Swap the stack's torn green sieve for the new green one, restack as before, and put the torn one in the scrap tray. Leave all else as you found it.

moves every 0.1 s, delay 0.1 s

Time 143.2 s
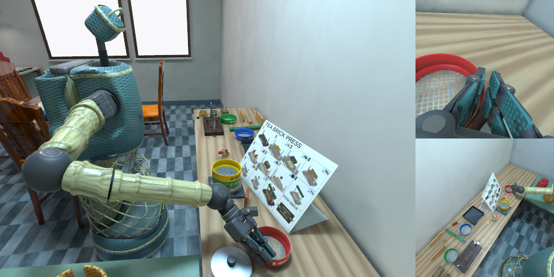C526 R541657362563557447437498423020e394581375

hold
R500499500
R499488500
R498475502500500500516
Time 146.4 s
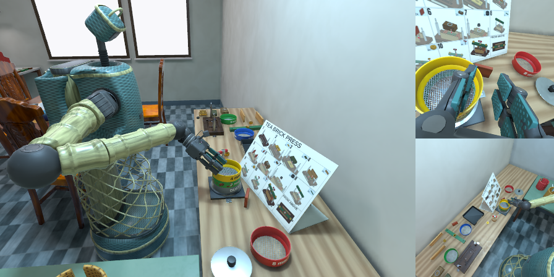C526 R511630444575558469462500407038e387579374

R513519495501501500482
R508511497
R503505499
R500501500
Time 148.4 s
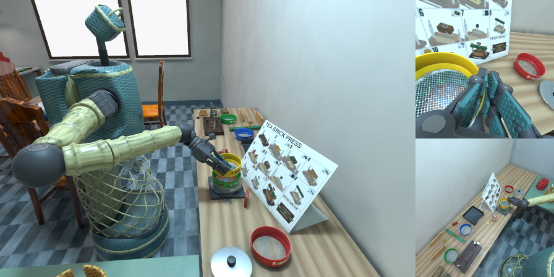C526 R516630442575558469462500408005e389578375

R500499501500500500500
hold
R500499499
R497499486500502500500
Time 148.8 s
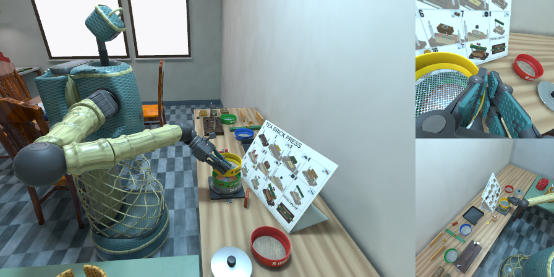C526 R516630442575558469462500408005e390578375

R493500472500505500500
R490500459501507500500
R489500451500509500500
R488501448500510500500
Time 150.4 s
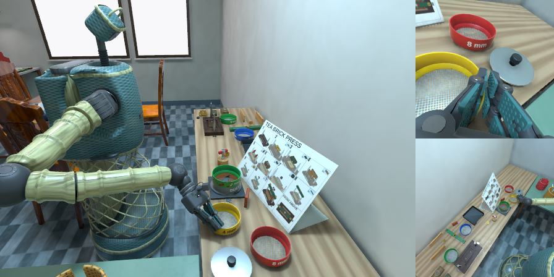C526 R505657392562558448437498423005e364592373

hold
R500499500500500500500
hold
hold
hold
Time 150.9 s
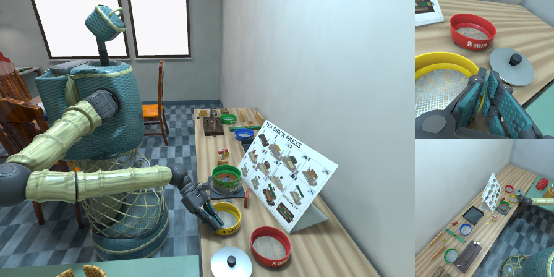C526 R505657392562558448437498423005e364592373

R500500501500500500516
hold
hold
hold
R500498501
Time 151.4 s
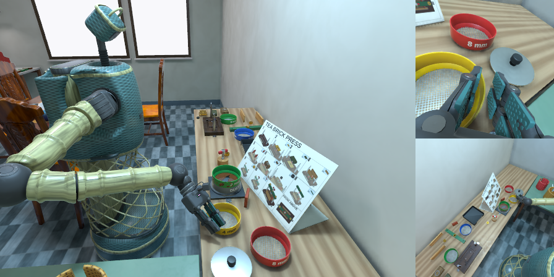C526 R505657392562558448437498423022e364592373

R500490501
R500481502501500500516
R500472511501498500500
R501468523500496500500
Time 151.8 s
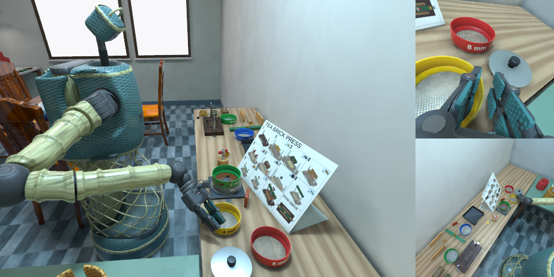C526 R505653393562559448437498423023e363593373

R501473534500495499500
R502481543500494499500
R502486547500493499500
R502488547500493500500
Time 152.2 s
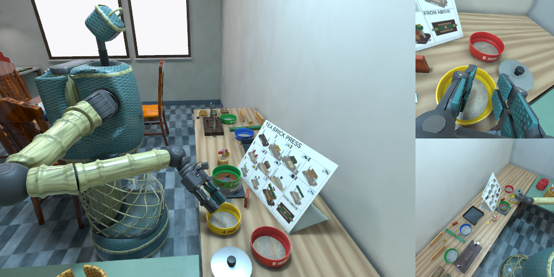C526 R506641407567558453443499418038e365591373

R502488546500493500500
R502488547500492499500
R502491547500492499500
R502493546500493500500
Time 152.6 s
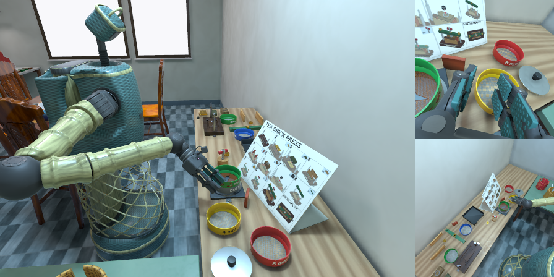C526 R507636427572557461452500412038e375586373

R502495538500494500500
R501497528500495500500
R500499515
R500500505
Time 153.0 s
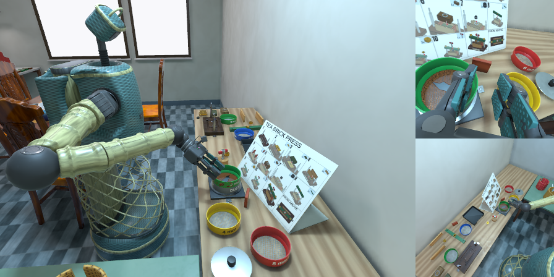C526 R508634444575557467461499408038e386579374

hold
hold
hold
hold
hold
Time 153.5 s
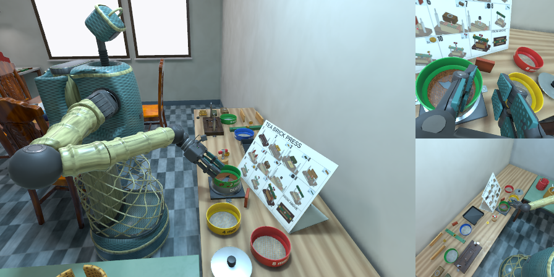C526 R508634445575557468461500408038e387579374

R500500499
hold
hold
hold
R508510497
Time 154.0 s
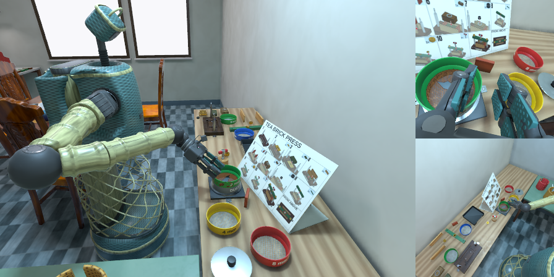C526 R508634445575557468461500408038e387579374

R516520494
R519523494
R517520495501500499482
R510515496
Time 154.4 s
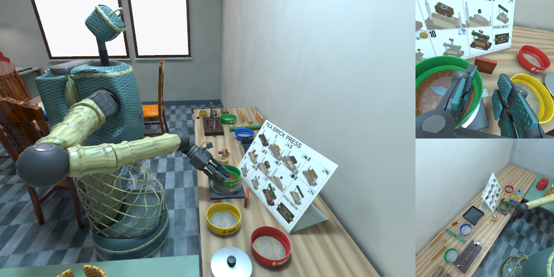C526 R514642442576557468461500408038e392578375

R505509499
hold
hold
R499499500500500500480
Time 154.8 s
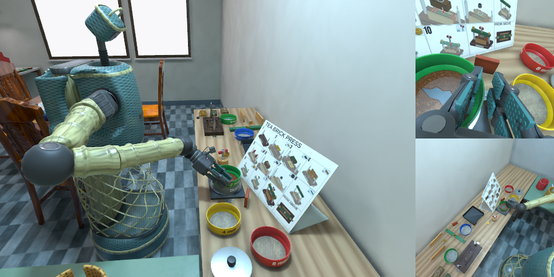C526 R517646441576557468461501408020e395578376

hold
hold
hold
hold
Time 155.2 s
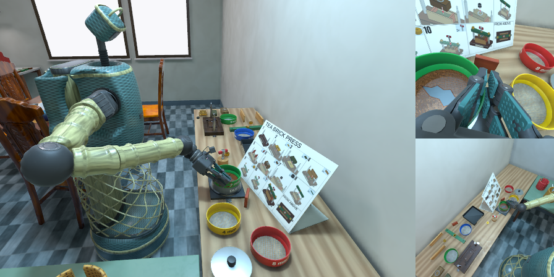C526 R516646441576557468461500408005e394578376

R500501500503500499500
R500503500505500498500
R499503500506500497500
R500501500506500498500
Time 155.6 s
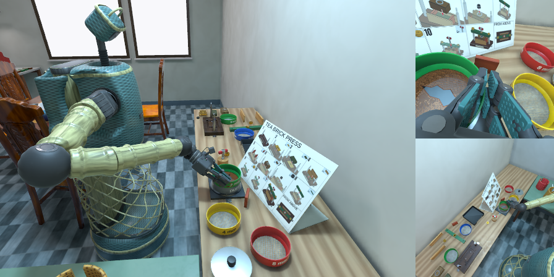C526 R516646441577557471461505408005e393579375

R500495500503500499500
R500487500499500501500
R500480502495500502500
R500479503493500502500
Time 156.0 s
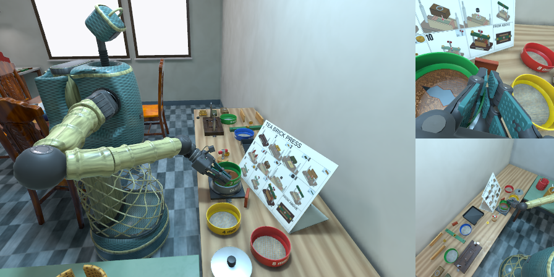C526 R516642441577557472461506408005e390580375

R500487502
R500495501499500501500
R500499501500500500500
hold
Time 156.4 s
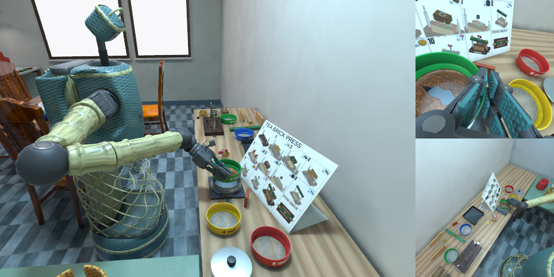C526 R516638441576557468461500408005e392577375

hold
R501493512500499500500e507498501
R503486524
R505480536500498500500
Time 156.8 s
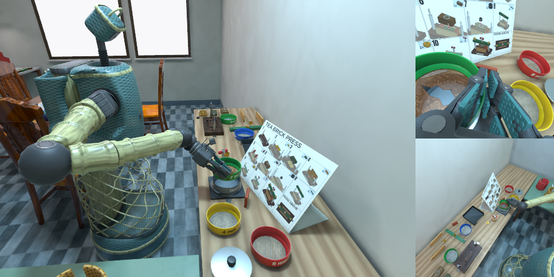C526 R517636445576557469462500407005e393577376

R506477544500497500500
R505478548500497500500
R506483549
R506489551501497500500
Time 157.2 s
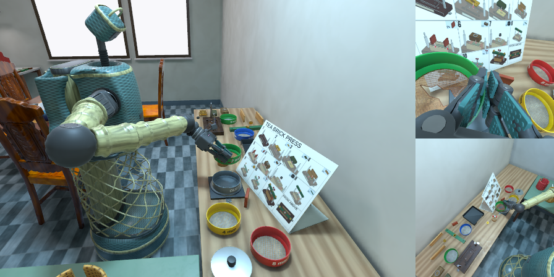C526 R520627464577557471466500406005e410567381

R507495552500496500500e548482526
R506497552500497500500e550485530
R506499552500497500500
R507499553500496500500
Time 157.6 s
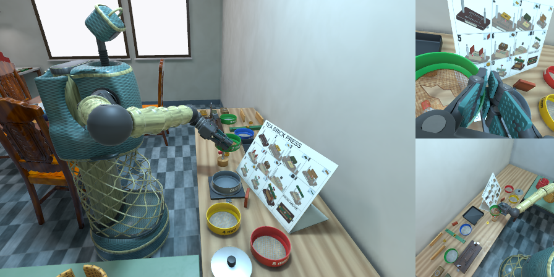C526 R523625486578557475470499405005e432558393

R507499552501496500500
R507499548501497500500
R511500541500498500500
R526501529500497500500
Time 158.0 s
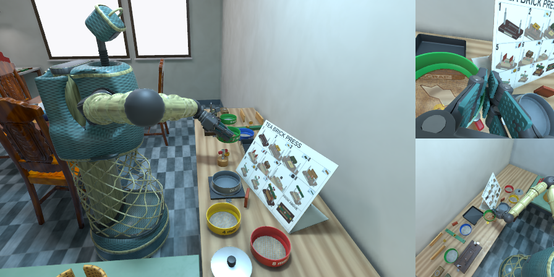C526 R527625508579557478474499403005e452552409

R542504517501497500500
R549510510501496500500
R549515509500496500500
R547517509500496499500
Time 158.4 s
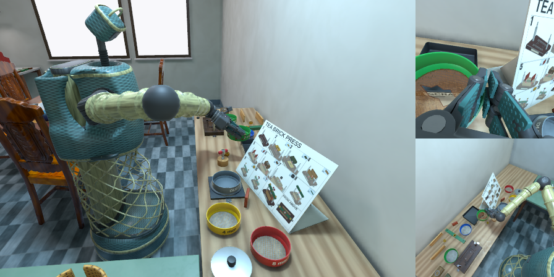C526 R545629516579558481478499402005e463552419

R547518510501497499500
R546519509501497500500
R545520508500497500500e517517517
R539527507500497499500
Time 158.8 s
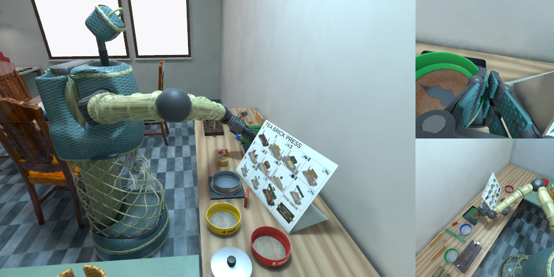C526 R566637520580558485482499402005e471557428

R531533505501497499500
R517534502
R505530499
R499520499
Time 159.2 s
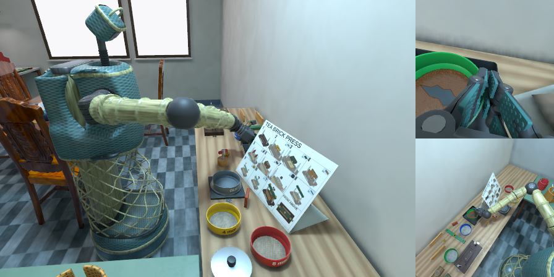C526 R577651522581558487485499401005e478566434

R499511499500500500500
hold
hold
R500500500
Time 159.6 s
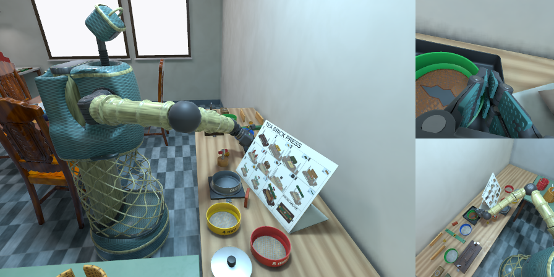C526 R577656522581557487485499401005e479570435

hold
R500500500500500500516
hold
hold
hold
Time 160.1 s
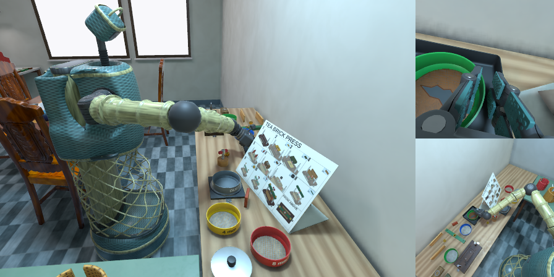C526 R577656522581557487485498401022e479570435

R499498501
R499486501
R499473503500500500516
R493469517500499500500
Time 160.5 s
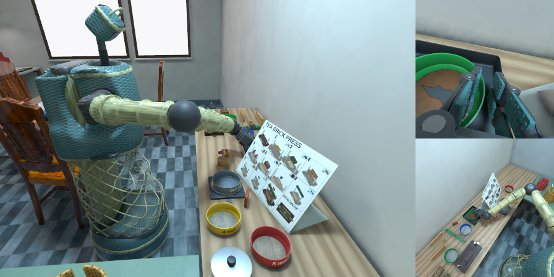C526 R577654522581557487485499401022e478569434

R487473534500497500500
R484481545500496500500
R483488548500496500500
R482491550500496500500
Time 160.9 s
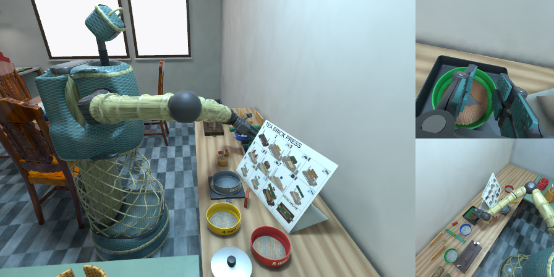C526 R572642535581557490489499401038e480562440

R481491551500496500500
R481491552500496500500
R481491551500496500500
R481492550500495500500
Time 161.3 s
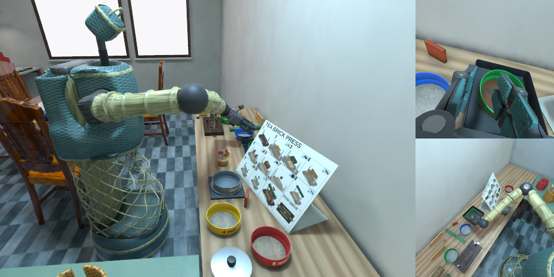C526 R565638557582557495495499400038e487559453

R481491550500495500500
R481491550501496500500
R481492550501496500500
R482492550500495499500
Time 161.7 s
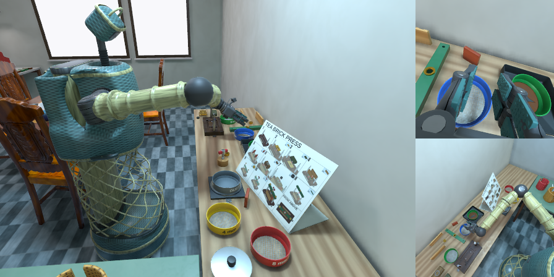C526 R556634580582557501501499400038e491557469

R482492551500495499500
R481495551500496500500
R481498551501496500500
R481504550501495500500
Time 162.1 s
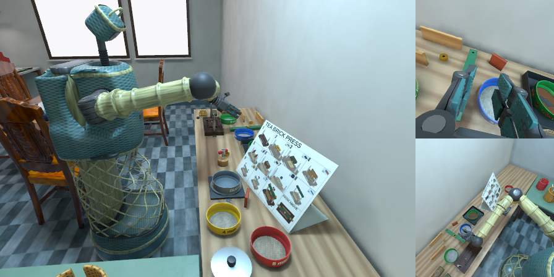C526 R549631602582557506508499400038e495556487

R481511549500495500500
R483520546500496500500
R484526541501497500500
R487525532501497500500
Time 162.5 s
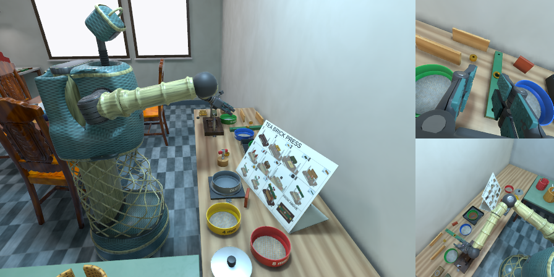C526 R541636624581557511514500401038e497560505

R492518522
R495510511500498500500
hold
hold
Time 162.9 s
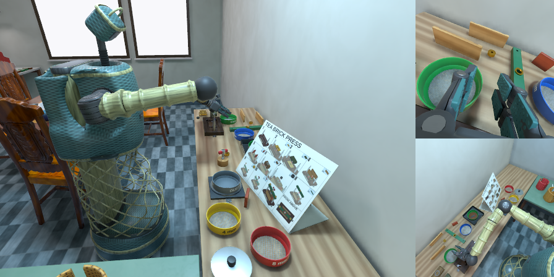C526 R537644635581557514517500402038e497567515

hold
R510510502
R519520503
R521525503500501499500
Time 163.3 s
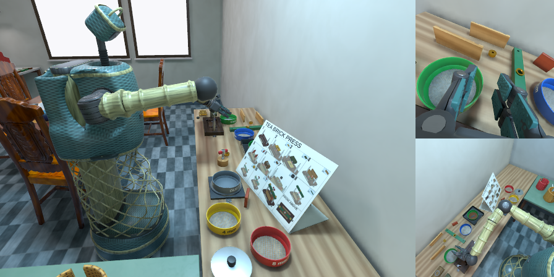C526 R539646635581557515518500402038e498568515

R519522504500501499482
R512515503500500500500
R505508501
R501503500
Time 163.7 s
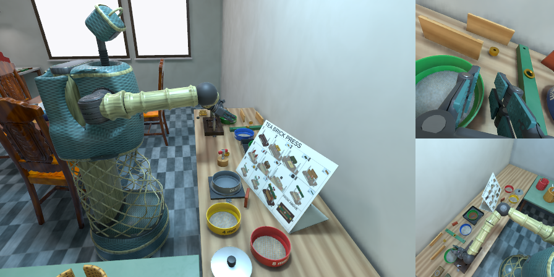C526 R547655636581557514517500401019e498575518

hold
R500500500500500500480
hold
hold
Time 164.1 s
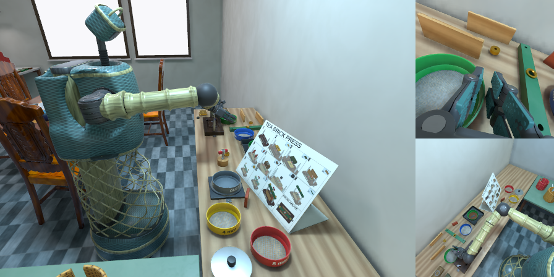C526 R547656636581557514517500401008e498576518

hold
R500497500
R500485500
R499471498
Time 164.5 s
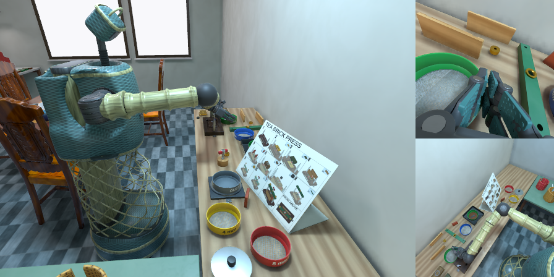C526 R547656636581557514517500401005e498575518

R497461488501501500500
R496459476501502500500
R496461465500503500500
R494467457500504500500
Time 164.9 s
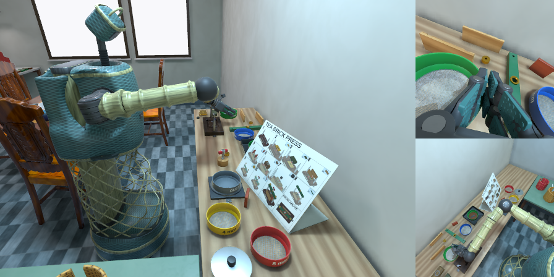C526 R546641631581556513516500401005e498566511

R493470454500504500500
R493471453500504500500
R494473452500505500500
R494474451500505500500
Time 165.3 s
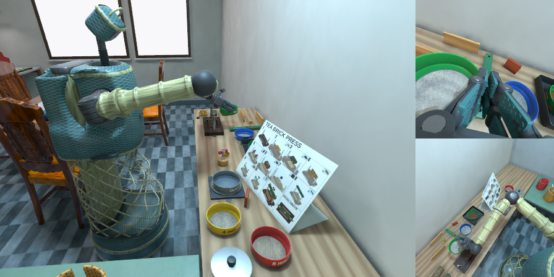C526 R543627611582556509511500401005e495555493

R493475451500505500500
R493477451500505500500
R493482450501505500500
R493488447501505501500
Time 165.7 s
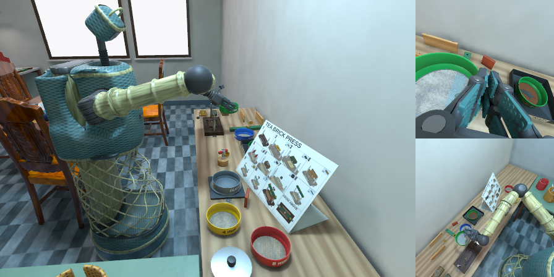C526 R540616590583556503504500400005e490547474

R493495445500505501500
R492501445500505500500
R492505446500505500500
R493506445500505500500
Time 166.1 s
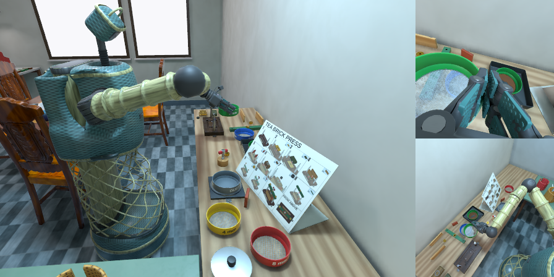C526 R536613566583556498498501400005e482544453

R493506445500506500500
R492507445500506500500
R492506446500505500500
R492506446500505500500
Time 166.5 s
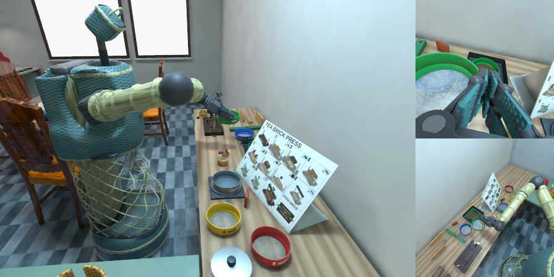C526 R532616542582556492490500401005e472546434

R492505446500505500500
R492506447500505501500
R492505447500505500500
R492506446500505500500
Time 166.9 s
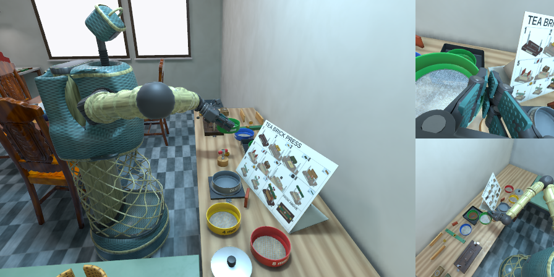C526 R528619518581557486483500401005e457550414

R492505446500505500500
R492505447500505500500
R492505447500505500500e455520465
R492505447500505500500
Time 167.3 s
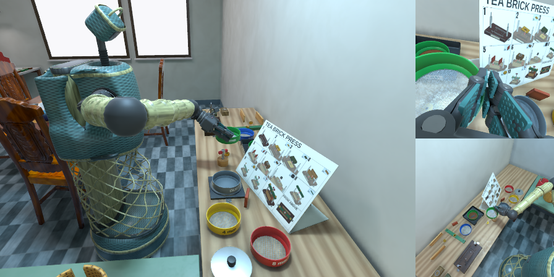C526 R525622494580556480476500403005e439555397

R492507447501505500500
R493508448501505500500
R493511448500505500500
R492516450500504500500
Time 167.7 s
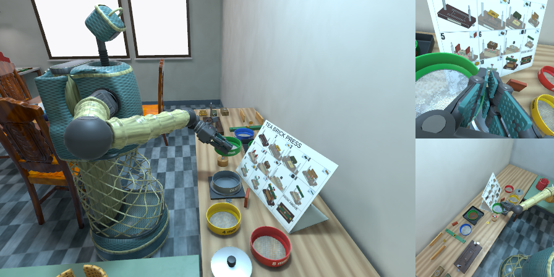C526 R521625470578557475469501405005e417565384

R492521452500504500500
R493525455500504500500
R495521464500503499500
R496515474500503499500
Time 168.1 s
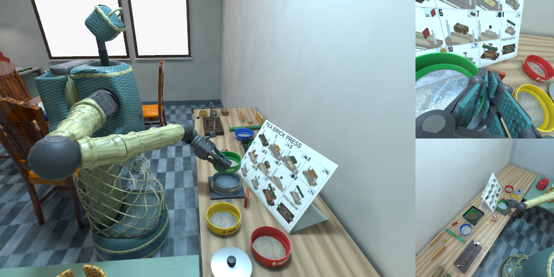C526 R517634449577557470463500407005e398575376

R497507488
R499501498
R500499501
hold
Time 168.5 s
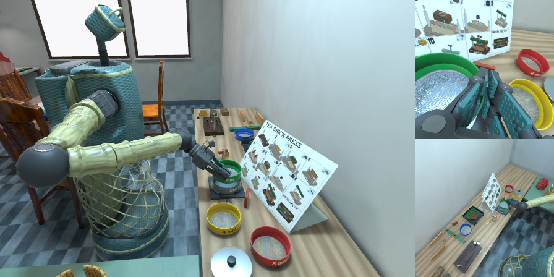C526 R516639441576556468461500408005e392579375

R500500501500500501500
R500502502496500502500
R500504503492500503500
R500505503493500503500
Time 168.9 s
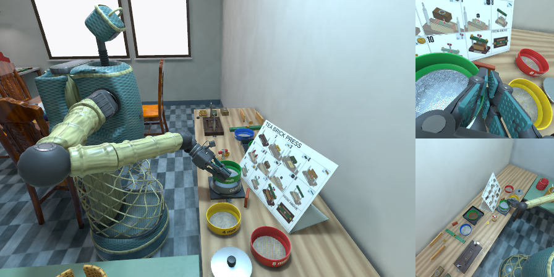C526 R516639441575557467461497408005e393578375

R500506502496500502500
R500507502
R500508502
R500508501
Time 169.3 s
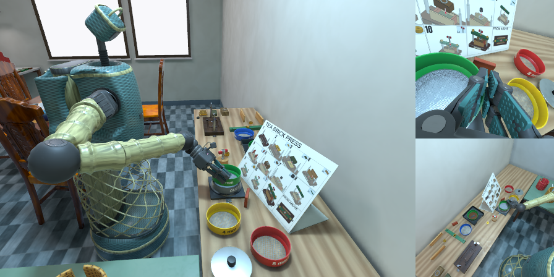C526 R516642442573557462461489408005e399576377

R499508500
R499507500499500501500
R500506500498500501500
hold
